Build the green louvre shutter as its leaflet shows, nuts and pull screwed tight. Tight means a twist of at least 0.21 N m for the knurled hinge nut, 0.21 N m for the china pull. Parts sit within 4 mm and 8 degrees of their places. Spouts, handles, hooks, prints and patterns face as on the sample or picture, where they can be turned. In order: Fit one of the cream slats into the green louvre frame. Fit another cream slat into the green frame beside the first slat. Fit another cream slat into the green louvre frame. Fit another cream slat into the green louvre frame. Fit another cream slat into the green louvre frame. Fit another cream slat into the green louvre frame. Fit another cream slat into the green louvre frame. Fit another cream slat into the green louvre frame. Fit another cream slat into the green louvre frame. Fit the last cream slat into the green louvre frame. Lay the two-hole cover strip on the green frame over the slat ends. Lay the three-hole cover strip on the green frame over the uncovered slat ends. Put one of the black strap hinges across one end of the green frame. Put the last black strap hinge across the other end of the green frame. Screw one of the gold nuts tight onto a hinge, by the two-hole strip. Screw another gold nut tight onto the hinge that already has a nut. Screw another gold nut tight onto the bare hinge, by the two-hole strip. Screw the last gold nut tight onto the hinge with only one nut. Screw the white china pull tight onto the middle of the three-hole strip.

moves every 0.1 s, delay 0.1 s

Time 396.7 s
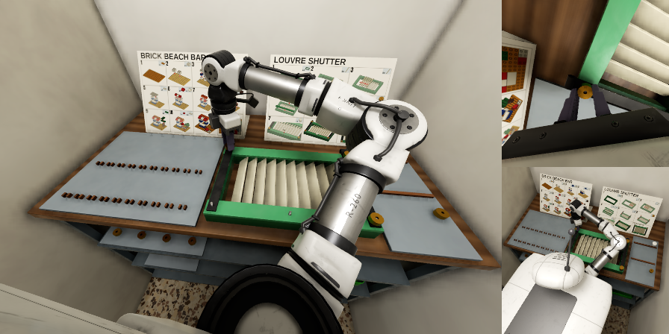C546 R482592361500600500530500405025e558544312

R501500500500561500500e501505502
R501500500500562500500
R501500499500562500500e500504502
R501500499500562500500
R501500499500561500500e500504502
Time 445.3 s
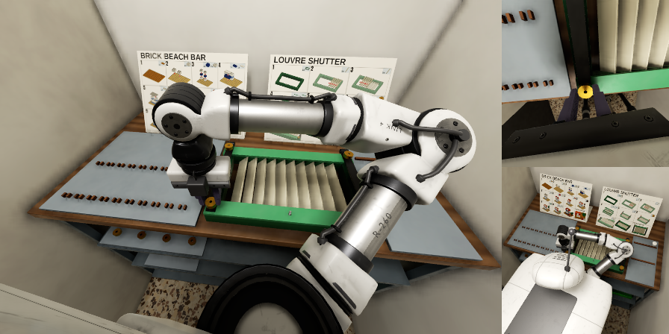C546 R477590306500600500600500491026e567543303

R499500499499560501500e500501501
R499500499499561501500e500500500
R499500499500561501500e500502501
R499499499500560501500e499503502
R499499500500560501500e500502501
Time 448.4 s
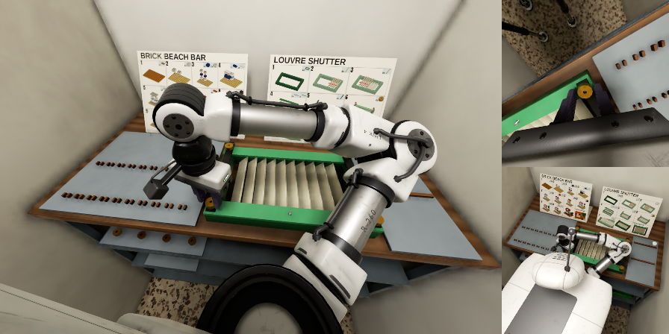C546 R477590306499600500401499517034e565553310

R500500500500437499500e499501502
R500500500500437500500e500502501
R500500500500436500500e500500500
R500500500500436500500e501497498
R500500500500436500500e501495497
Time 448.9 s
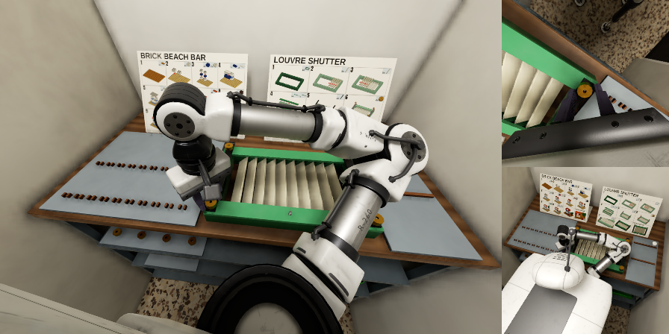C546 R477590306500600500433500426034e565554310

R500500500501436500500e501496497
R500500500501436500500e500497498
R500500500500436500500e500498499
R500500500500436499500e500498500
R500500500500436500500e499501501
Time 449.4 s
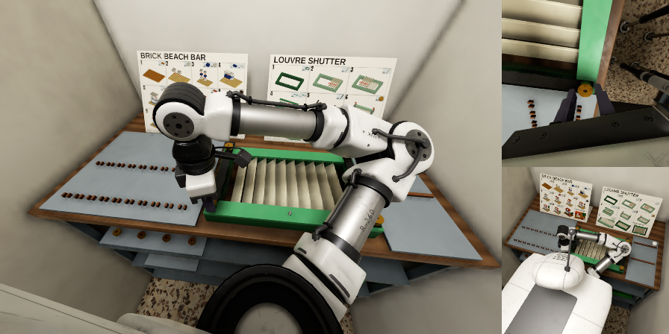C546 R477590306500600499547500412034e565552309

R500500500500436500500e499501501
R500500500500436500500e500502501
R500500500501436500500e500501501
R500500500501436500500e500500500
R500500500500437500500e500498499
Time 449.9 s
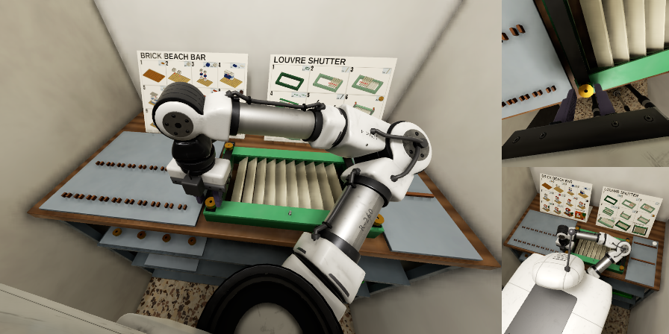C546 R477590306500600500600500503034e565553310

R500500500500437500500e501498498
R500500500500437500481e499505503
R501500500500443500500e499505503
R500500500500453500500e496510507
R500500500500472500500
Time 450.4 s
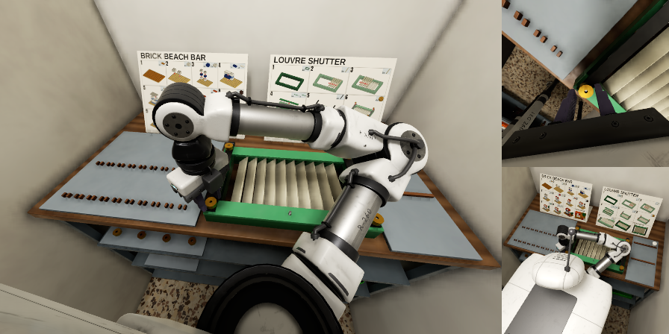C546 R477591306500600500548500588032e565555311

hold
R500500500500498500500
hold
hold
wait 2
R500500500500516500500e503488492
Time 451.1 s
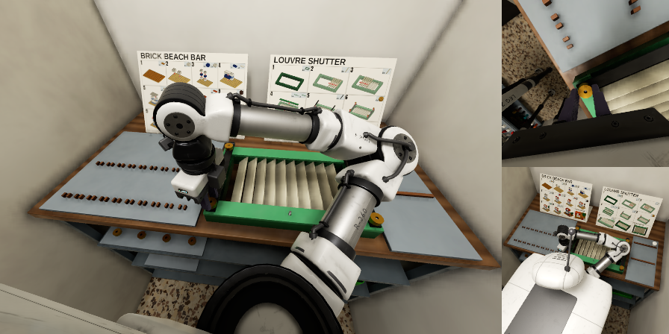C546 R477590306500600500532500595025e564557312

R500500500500534500500
R500500499500548500500e507468478
R500500499500555500500
R500500499500558500500e503476483
R500500499500559500500e501491494
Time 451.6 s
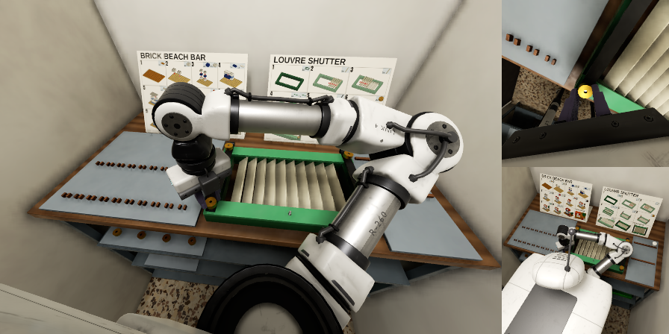C546 R477590306500600500590500543025e567544303

R500500499500559500500e500498499
R499500499500559500500e499501502
R499500499499559500500e500499500
R499500499499560501500e500501501
R499500499500560501500e500501500
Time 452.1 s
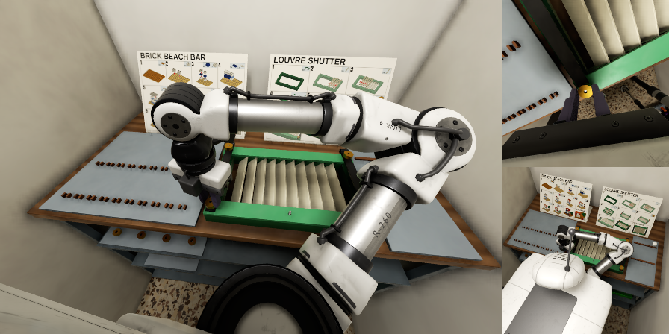C546 R477590306501600500589499454025e567543303

R499500499500559501500e500502501
R499500499500559501500e500500499
R498500499500559501500e500502502
R498500500500559501500e500500500
R498500500500559501500e500501501
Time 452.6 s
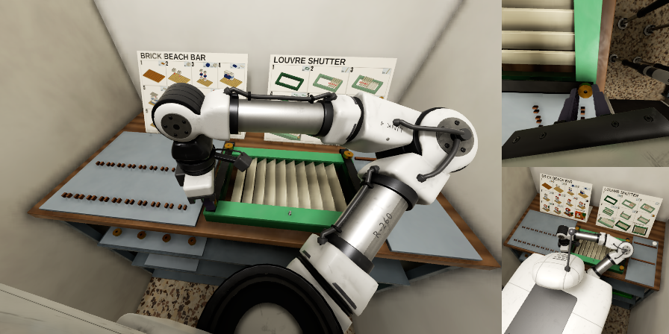C546 R477591306501600500495500400025e567543303

R498500500500560501500e500500500
R498500500500560501500e501503502
R498500500500560501500e500504503
R498500500500559501500e501503502
R499500501500559501500e501504502
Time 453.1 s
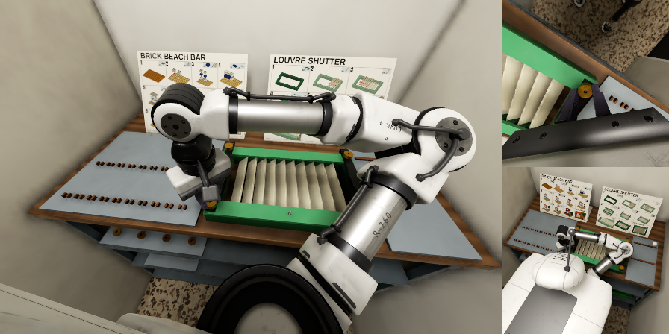C546 R477591306501600500417501445025e567543303

R499500501500559501500e501500499
R499500501500559501500e501498498
R499500501501560501500e501499498
R499500501501560501500e500504502
R499500501501558501500e501497497
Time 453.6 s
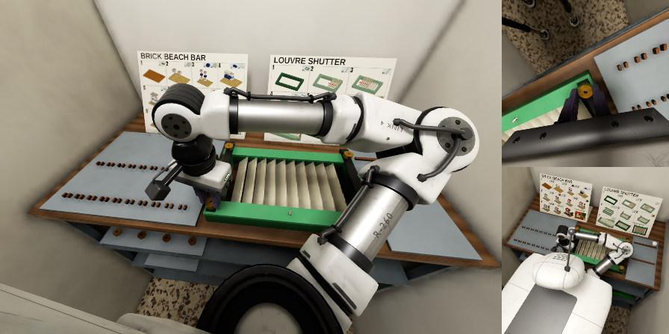C546 R477591306500600500410500544025e567542302

R499500501500552501500e501496497
R500500501500544500500
R500500500500527500500
hold
hold
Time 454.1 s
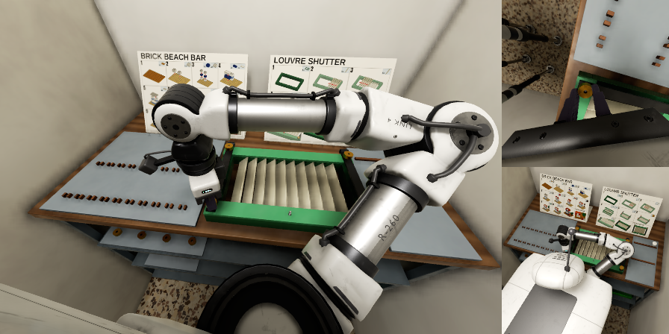C546 R477591306500600500461500592025e567539300

hold
R500500500500500500510
R500500500500500500509
hold
hold
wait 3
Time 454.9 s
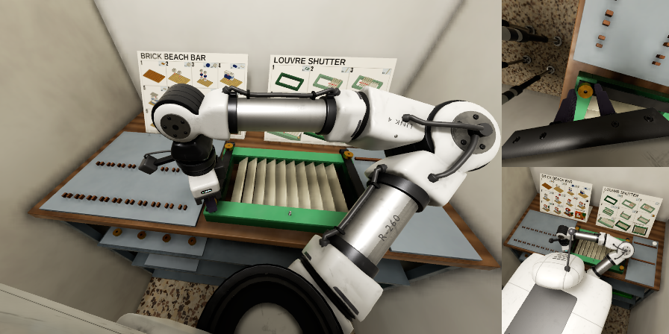C546 R477591306500600500461500592034e567539300

hold
R500500500500484500500
R500500500500466500500
R499500500500451500500
R500500500500444500500
R500501500500441500500e495527518
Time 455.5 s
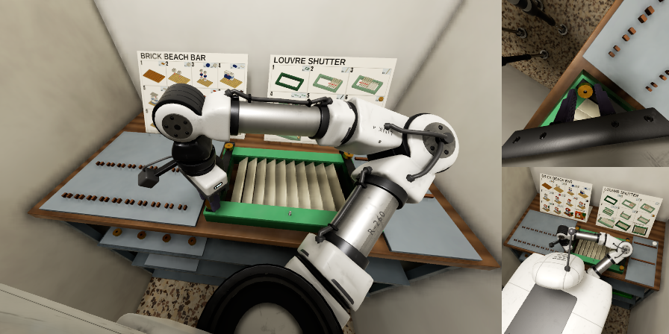C546 R477591306500600500416500554034e566551308

R500501501500440500500e498510506
R500500500500440500500e500497498
R500499500500439500500e501496497
R500500500500439500500e500496498
R500500500501440500500e498504503
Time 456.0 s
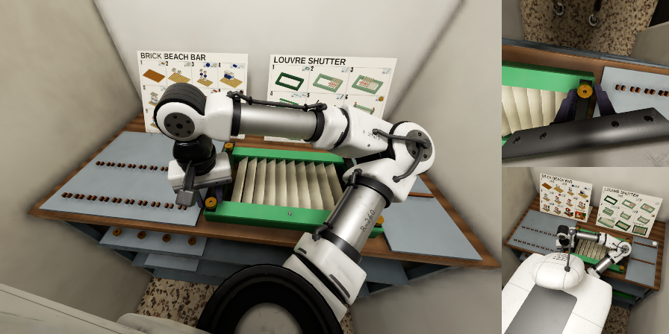C546 R477590306500600499412499453034e565552309

R500500500501440500500e499504503
R500500500500439500500e499501501
R500500500500439499500e500495498
R500500500500440499500e500495498
R500500500500440500500e499502502
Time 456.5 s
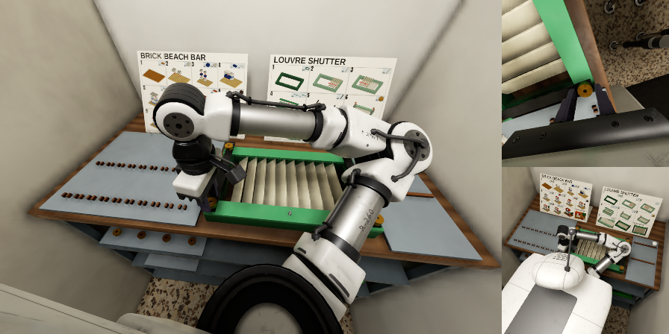C546 R477590306500600500497500400034e565552310

R500500500500440500500e499504503
R500500500500439500500e500501501
R500500500501439500500e501497498
R500500500500439500500e501495497
R500500500500440500500e501496497
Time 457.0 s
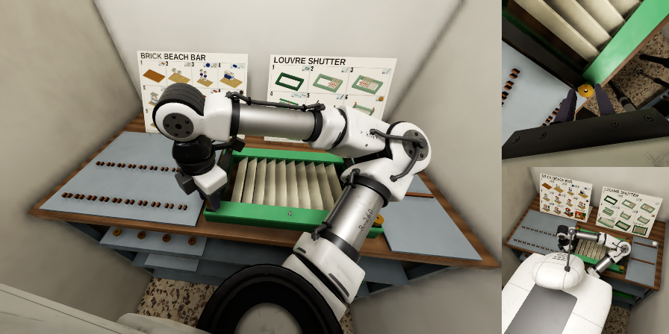C546 R477591306500600500579500439034e565553310

R500500500500440500500e499503502
R500500500501440500500e499505503
R500500500501439500500e500502501
R500500500500439500500e501497497
R500500500500439500500e501496497
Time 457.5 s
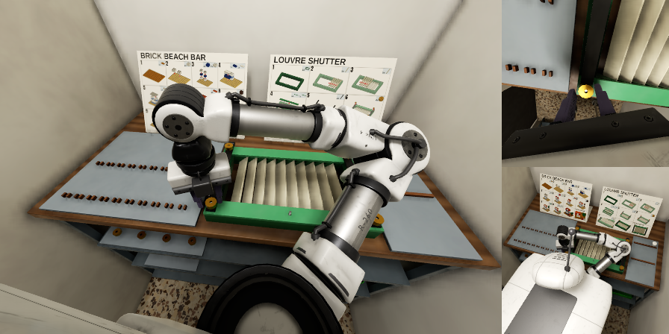C546 R477591306500600500587500548034e565553310

R500501500500441500481e499507504
R500500500500447500500
R500500500500456500500e492526516
R500500500500473500500
hold
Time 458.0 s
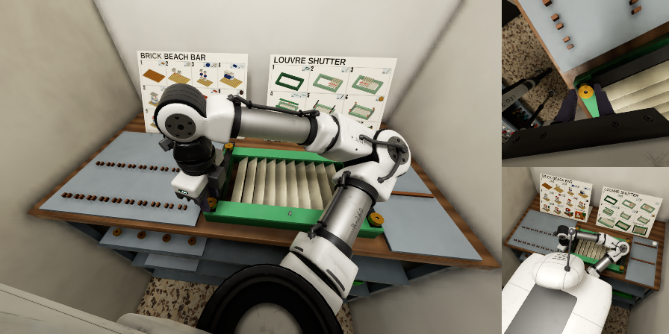C546 R477591306500600500524500597025e563560314

hold
hold
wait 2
R500500500500516500500e503488493
R500500500500534499500
R500500500500549499500e509465479
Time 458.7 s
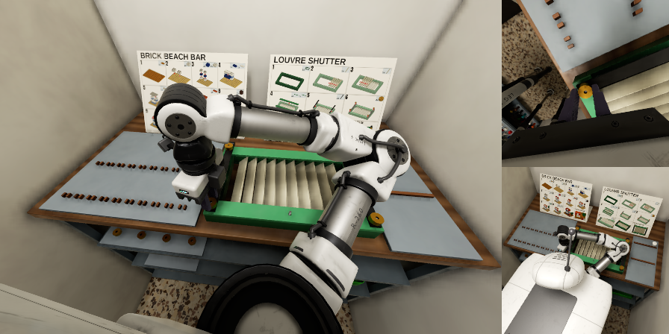C546 R477591306500600500536500593025e563559314

R500500499500555500500
R500500499500559500500
R500500499500560500500e503476483
R500500499500560500500e501489492
R500500499500560500500e500500500
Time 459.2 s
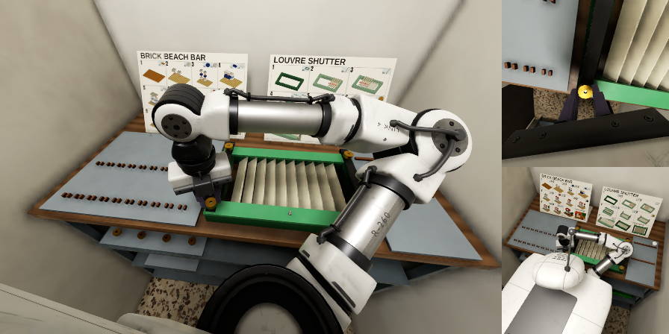C546 R477591306501600500599499512025e567543303

R499500499499560501500e500502501
R499499499499560501500e500498498
R499499499500560501500e500499499
R499499499500560500500e500499500
R499499499500560501500e500501501
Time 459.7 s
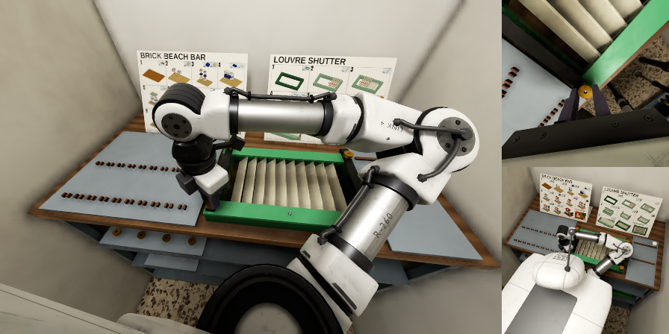C546 R477591306501600500560500420025e567543302

R498499499500560501500e500503502
R498499499500560501500e500503502
R498499500500560501500e500503502
R498499500500560501500e501500500
R498499500500560501500e500501501
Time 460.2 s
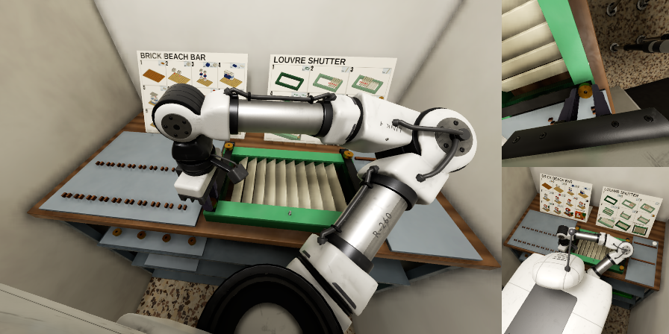C546 R477591306501600500470500405025e567543303

R498499500500560501500e501500500
R498499500500560501500e501502501
R498499501501560501500e500503502
R499499501501560501500e500502501
R499499501500561501500e500503501
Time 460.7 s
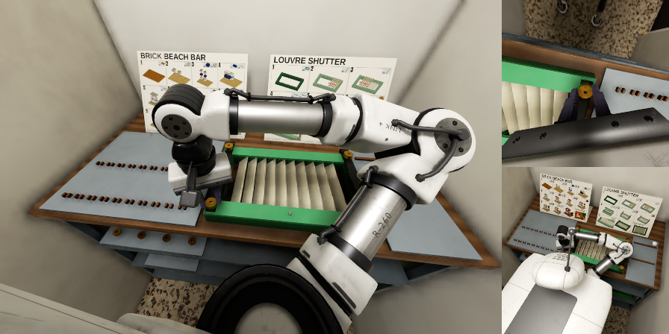C546 R477591306500600500401500487026e567543303

R500500499500486500500e500500500
hold
hold
hold
hold
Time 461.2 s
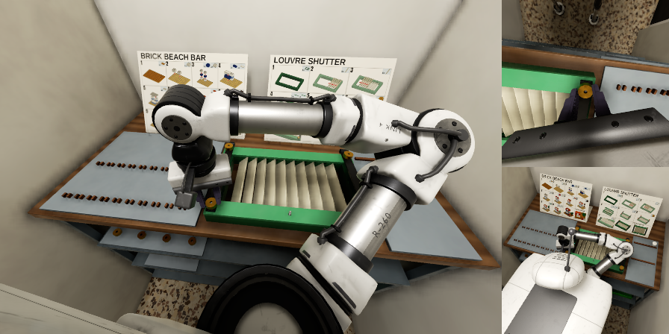C546 R477591306500600500403500475025e567543303

R500500500500504500500
R500500500500507500500
hold
hold
R500500501500502500500
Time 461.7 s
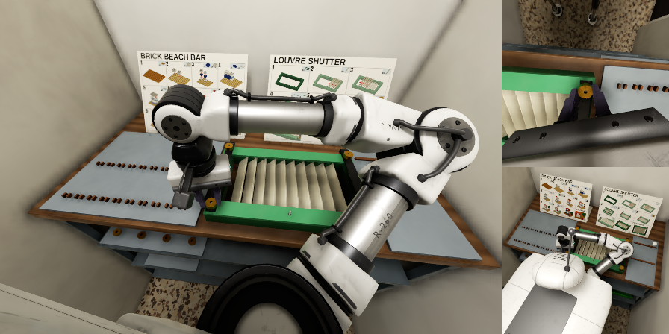C546 R477591305500600500402500479025e567543302

hold
hold
R500500501500501500512
hold
hold
hold
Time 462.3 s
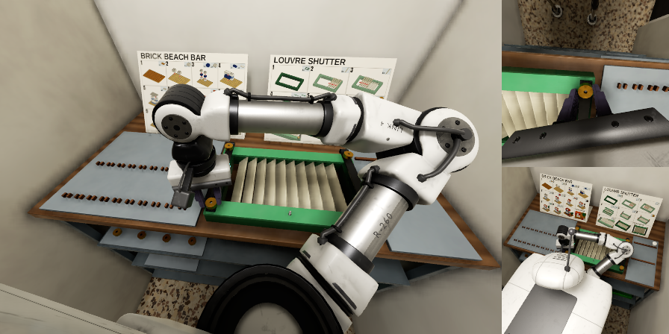C546 R477591306500600500402500480035e567543302

hold
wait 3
R500494500
R503488501
R514485504
R527486509500500500504
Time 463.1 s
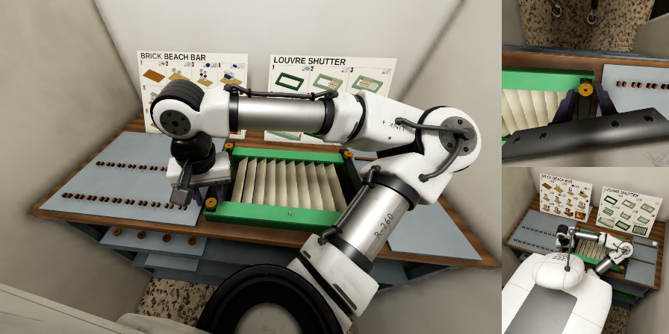C546 R478588306500600500402500481037e568543301

R544489516500498500500
R556492520500496500500e535522461
R563496522500494500500e536508442
R565498522500493499500e530498436
R566499523500492499500e522497440
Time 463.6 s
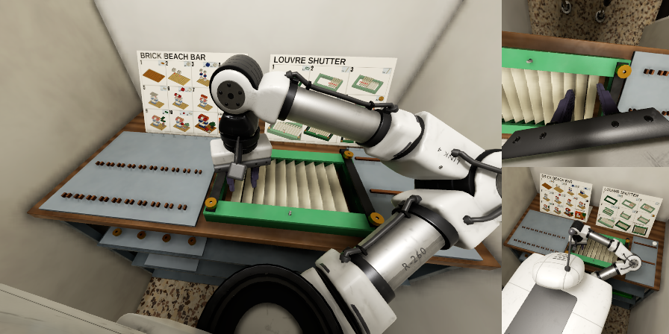C546 R502583315500600500403500475041e585549279

R567500524500492499500e516500449
R567500524500492499500e510497455
R566501523500491499500e507501466
R566501523500491499500e504498471
R566501524500492499500e503500480
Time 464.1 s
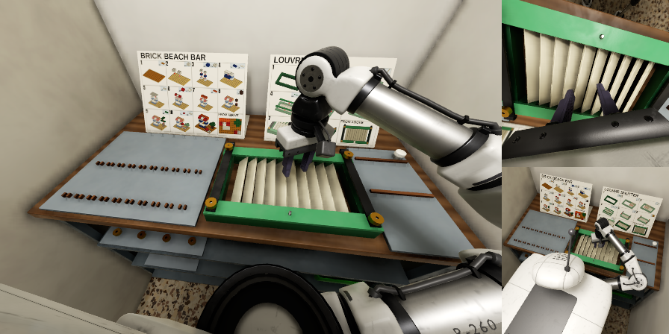C546 R532583326500600500407500463041e590550261

R566500524501492499500e502502488
R565501524500492499500e500497492
R566501523500492499500e499496498
R566500523500492499500e500501505
R566500524501491499500e501507513
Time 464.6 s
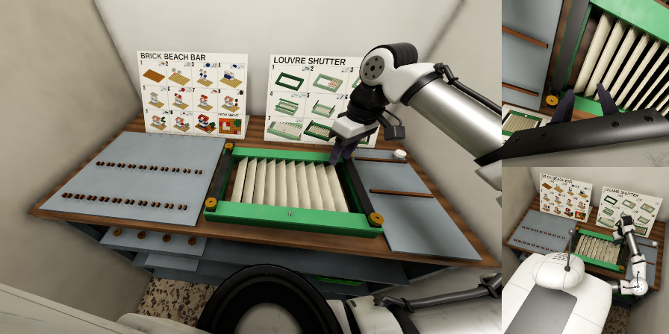C546 R565583338500600499413499450041e591549255

R566501525500491499500e500507518
R565501524500491499500e498505523
R565501524500492499500e496504528
R565502525501492499500e494503533
R564503524500493499500e491503540
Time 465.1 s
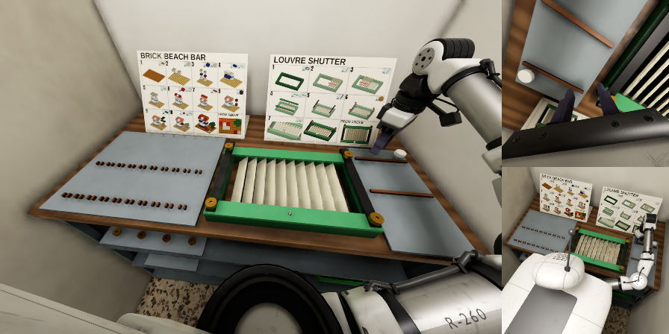C546 R598583350499600499422499438041e590552264

R558505522500495499500e488502542
R550507520500497499500e484502542
R536506515
R522505510
R511503505
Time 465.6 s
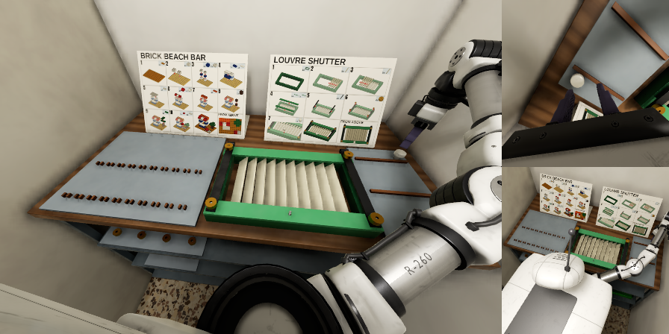C546 R626586360499600499427499432041e583554286

hold
hold
hold
hold
hold
